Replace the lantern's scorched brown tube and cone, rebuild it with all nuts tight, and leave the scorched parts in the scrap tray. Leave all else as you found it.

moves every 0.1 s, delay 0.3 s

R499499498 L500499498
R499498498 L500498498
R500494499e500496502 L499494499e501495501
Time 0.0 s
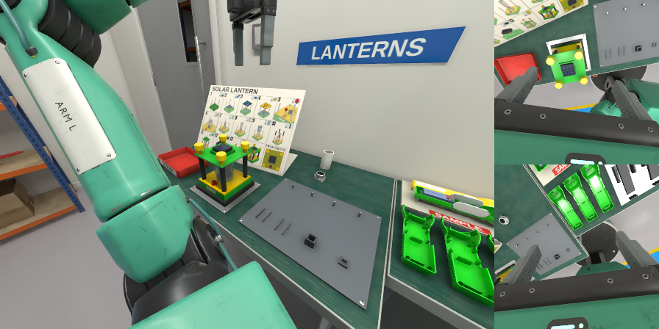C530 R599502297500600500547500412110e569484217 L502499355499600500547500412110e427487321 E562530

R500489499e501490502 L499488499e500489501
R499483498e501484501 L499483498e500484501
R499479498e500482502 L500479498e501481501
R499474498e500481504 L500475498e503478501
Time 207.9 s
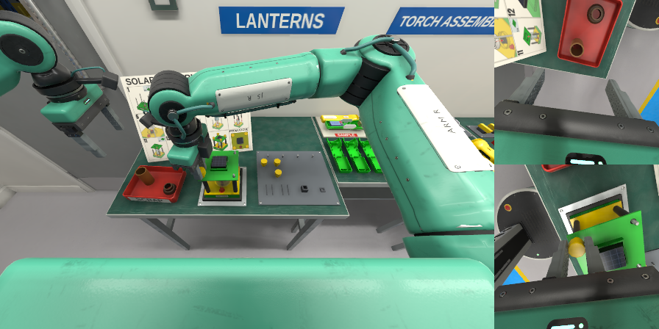C552 R469593311500600501524500597023e560534329 L410577324500600500502500400090e344547265 E500552

R501500498499562501500
R501500498499561501500
R500500498499561501500e499484495
R500500498500561501500
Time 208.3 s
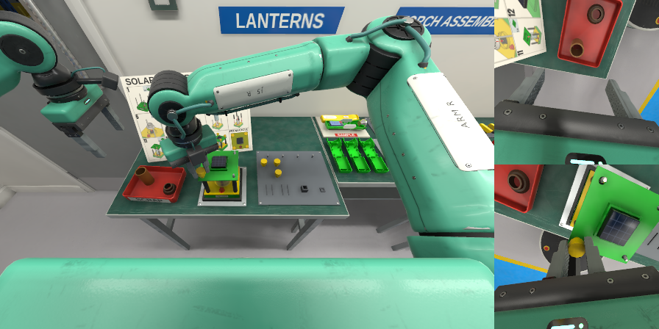C552 R469593312500600501594500533023e560526327 L410577324500600500502500400090e344547265 E500552

R500500498500561501500
R500500498500561501500e497483493
R500500498500561501500
R499500498500562501500e495479490
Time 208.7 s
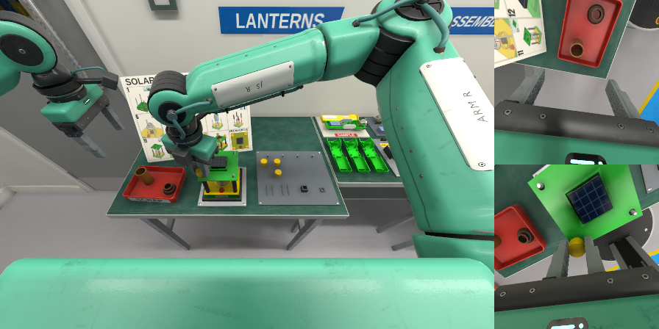C552 R469593312500600501585500447023e559519325 L410577324500600500502500400090e344547265 E500552

R499500499500562501500
R500500499500561501500
R500500499501561501500e492478487
R500500499501561501500
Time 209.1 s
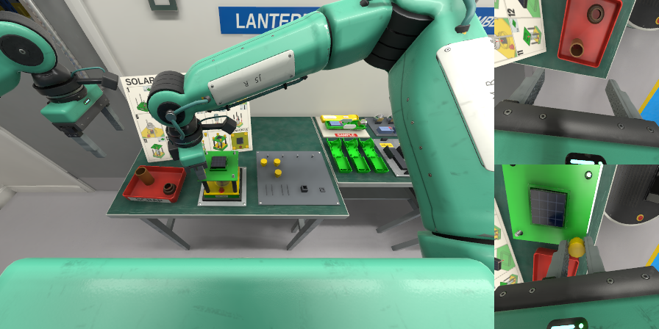C552 R469593311500600500511500401023e557510320 L409577324500600500502500400090e344547265 E500552

R500500500500561500500e489476484
R500500500500561500500
R500500500500561500500
R501500500501561500500
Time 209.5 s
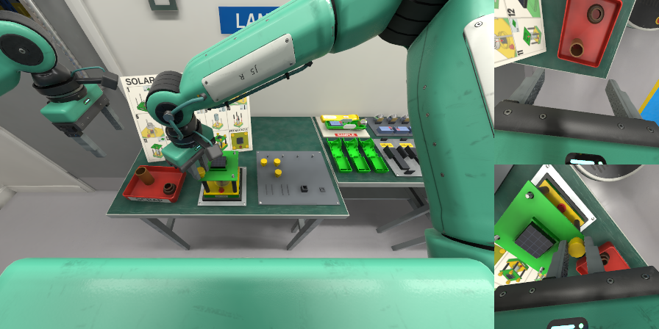C552 R469593311500600501438501422023e555503316 L410577324500600500502500400090e344547265 E500552

R501500500501562500500
R501500500500562500500e480476474
R501500500500557500500
R502500500501536500500
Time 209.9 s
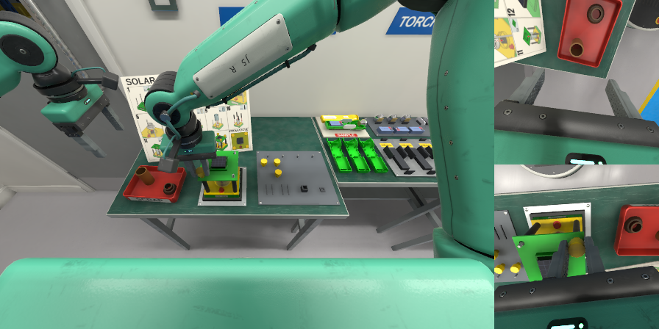C552 R469593311500600500400500500023e550492308 L410577325500600500502500400090e344547265 E500552

R502500499501514499500
hold
hold
R502500499500474500515
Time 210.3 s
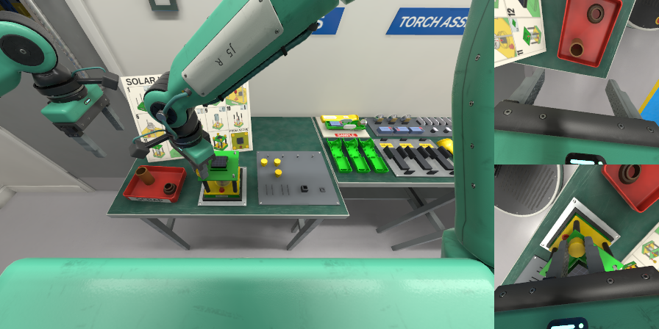C552 R469593312500600500427500569023e544484299 L410577325500600500502500400090e345547265 E500552

R502500499500449500500
R502500500501439500500
R501499500501439500500
R500499499501439500500
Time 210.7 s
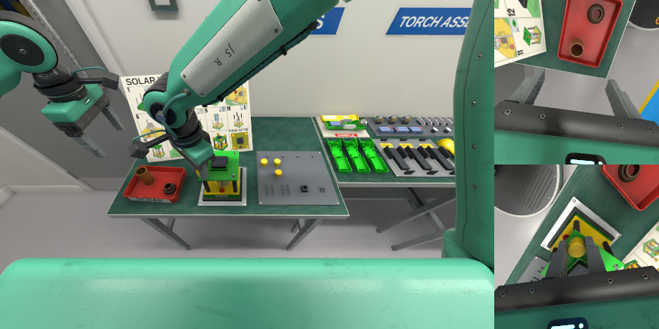C552 R469593311500600500414500551038e547487303 L410577325500600500502500400090e345547265 E500552

R500499499501439500500
R501499499501439500500
R501500499500439500500e508525517
R501500499500439500500
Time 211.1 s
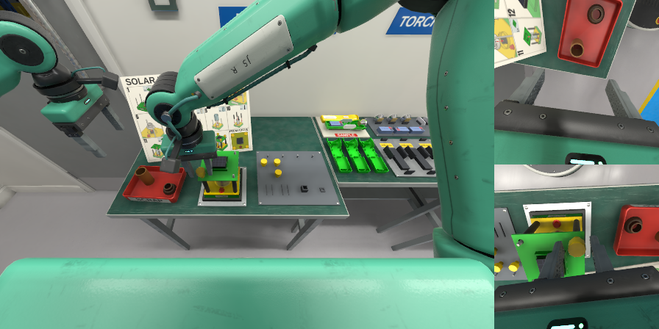C552 R469593311500600501407500464038e553498313 L410577324500600500502500400090e345547265 E500552

R501499499500439500500
R501499499501439500500
R501499499501439500500e504522511
R501500498500439500500
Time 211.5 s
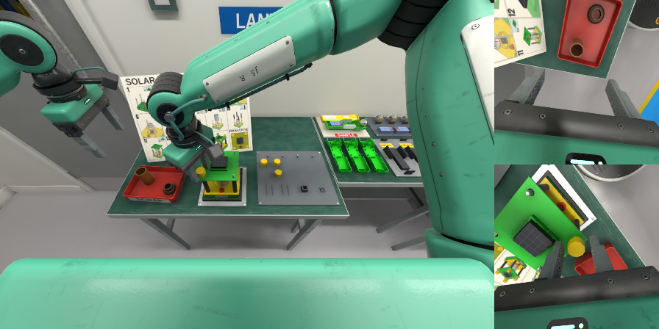C552 R469593311500600501459501409038e556506318 L410577324500600500502500400090e344547265 E500552

R501500498500439500500
R501499499500439500500e502520508
R501499499501439500500
R501499499501439500500
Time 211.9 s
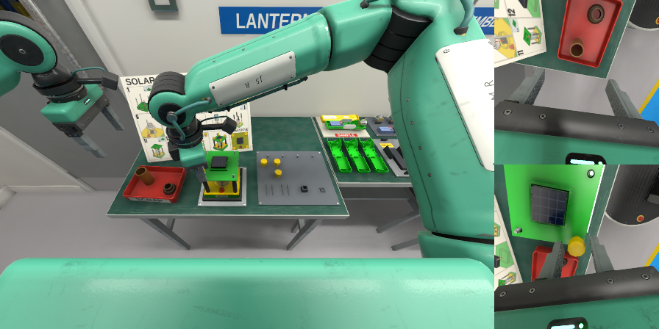C552 R469593311499600501556501417038e559518324 L410577324500600500502500400090e344547265 E500552

R501499499500439500500
R501499500500439499500e500516505
R501500499501439500500
R500500498501439500500
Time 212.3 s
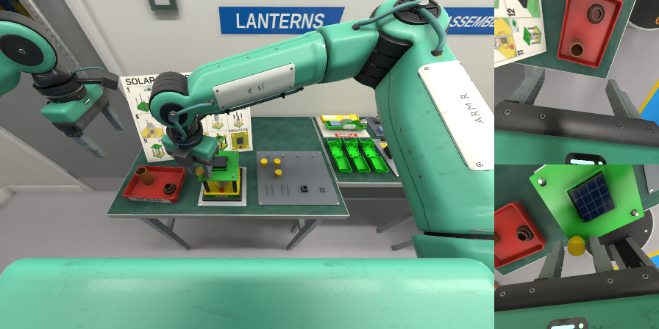C552 R469593311499600500600501492038e560526327 L410577324500600500502500400090e344547265 E500552

R501499499500439500500e500515504
R501499499500439500500
R501499499501447500462
R501500499501488500500
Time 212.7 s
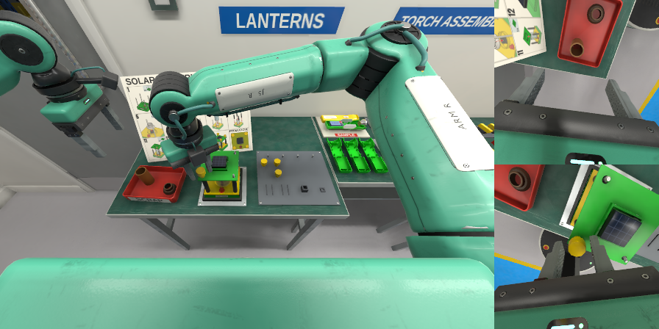C552 R469593311500600500569500573038e560532329 L410577324500600500502500400090e344547265 E500552

R501499499500533500500e499491498
R501499499500557500500
R501499499500561500500
R501499499499561500500e499486496
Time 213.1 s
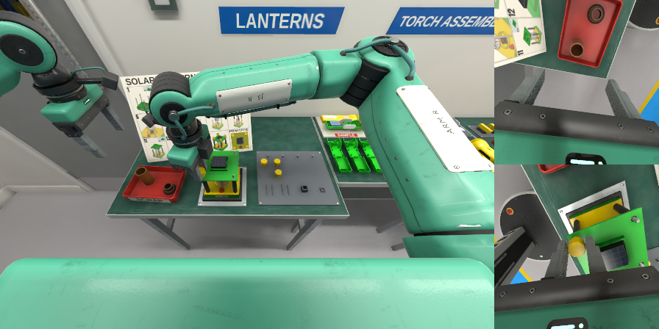C552 R469593311500600500533500594023e560533329 L410577324500600500502500400090e344547265 E500552

R501499499499562500500
R501499499500562500500
R501499499500561501500
R501499499500561501500e498483494
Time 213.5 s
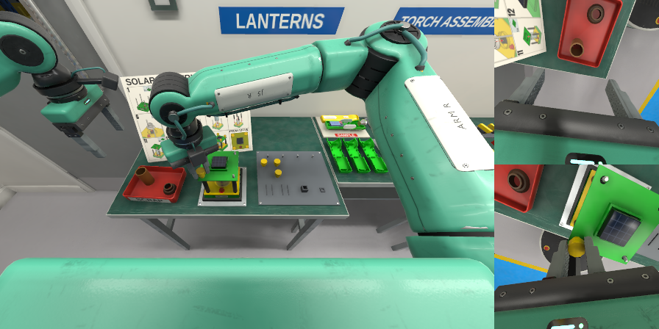C552 R469593311500600500594500534023e560527327 L410577324500600500502500400090e344547265 E500552

R501499499500561501500
R501499499500561501500
R501499499500561500500e495480492
R500499499500562500500
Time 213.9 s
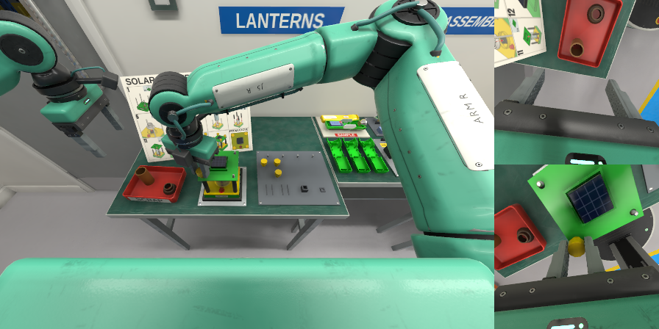C552 R469593311500600501585500447023e559520325 L410577324500600500502500400090e344547265 E500552

R501499499500562500500
R501499499500561500500e494478488
R501499499500561500500
R501499499500561500500
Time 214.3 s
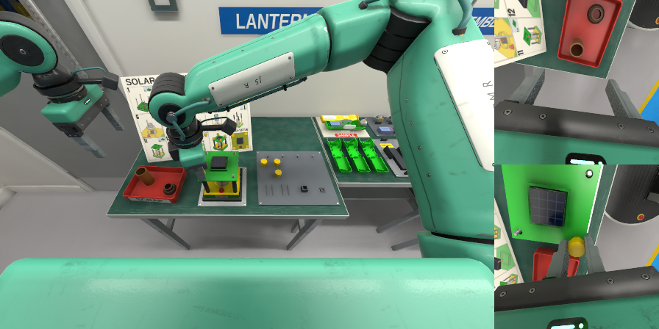C552 R469593311500600501522501403023e558513322 L410577324500600500502500400090e344547265 E500552

R501499499500561500500
R501499499500561500500e488476483
R501499499500561500500
R501499498500561500500
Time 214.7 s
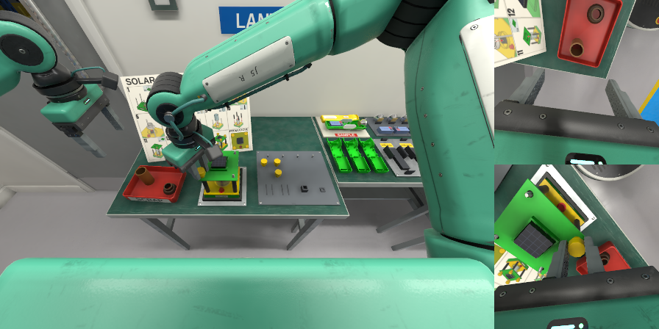C552 R469593311500600501429501429023e554501315 L410577324500600500502500400090e344547265 E500552

R501499498500561500500
R501499499500561500500
R501499499500557500500
R501499499500537500500
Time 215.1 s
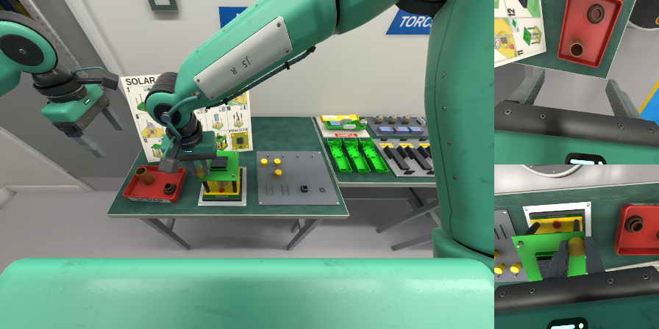C552 R469593311500600500400500500023e550493309 L410577324500600500502500400090e345547265 E500552

hold
hold
hold
R501499499501475500515
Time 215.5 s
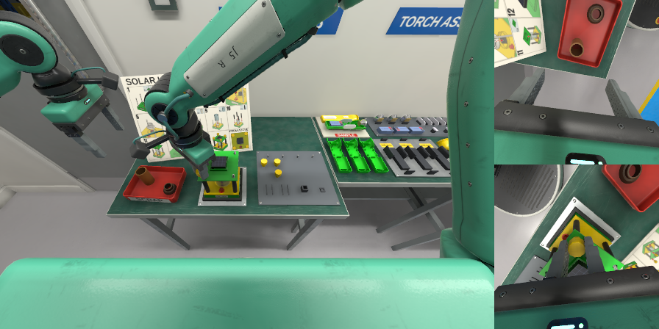C552 R469593311500600500429500570023e545485300 L410577324500600500502500400090e345547265 E500552

R501499499501450500500
R502499499500439500500
R502500500500439500500e513525523
R501500499501439500500
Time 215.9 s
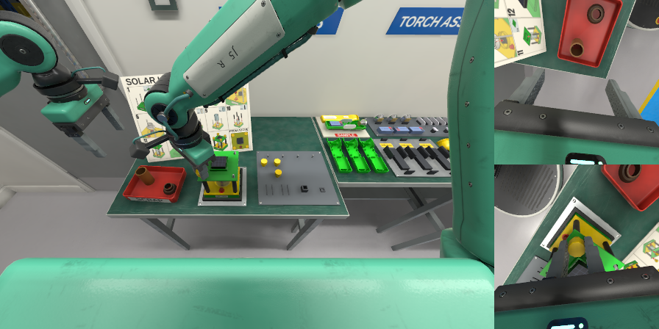C552 R469593311500600501414500551038e548489305 L410577325500600500502500400090e345547265 E500552

R500499498501439500500
R501499499501439500500
R501499500500439500500
R501499499500439500500
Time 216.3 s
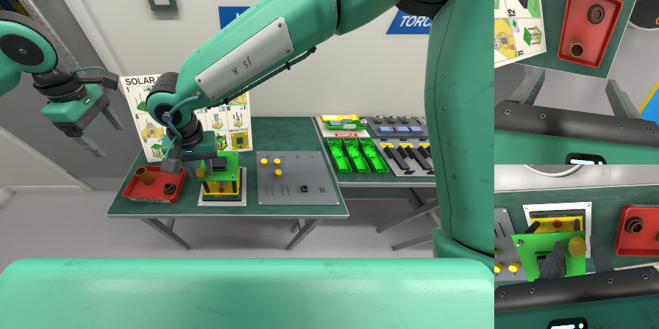C552 R469593311500600501407501465038e553499313 L410577324500600500502500400090e345547265 E500552

R501500499500439500500e505523513
R501500499501439500500
R501499499501439500500
R501499499500439500500
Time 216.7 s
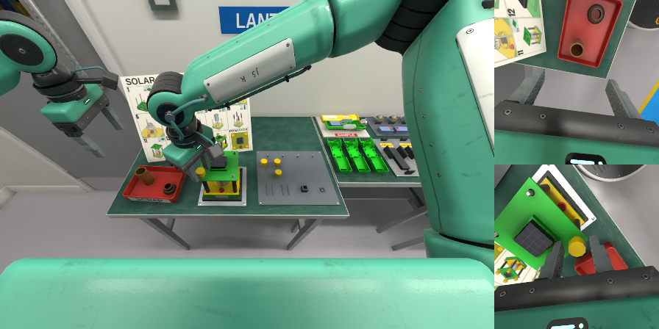C552 R469593311500600501459501409038e556507319 L410577324500600500502500400090e344547265 E500552

R501500499500439500500e503521509
R501500499500439500500
R501499498501439500500
R501499499501439500500
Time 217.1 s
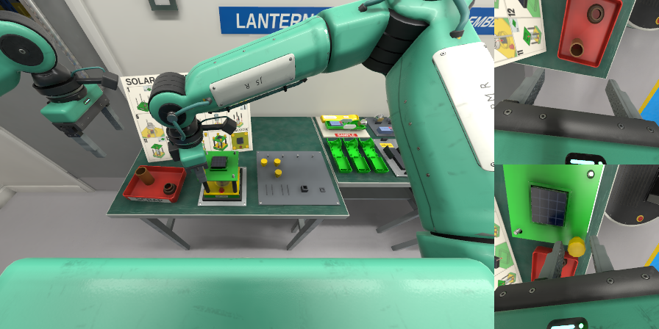C552 R469593311500600501555501417038e559519324 L410577324500600500502500400090e344547265 E500552

R501499499500439500500e500516505
R501499499500439500500
R501499499501439500500
R501500499501438500500
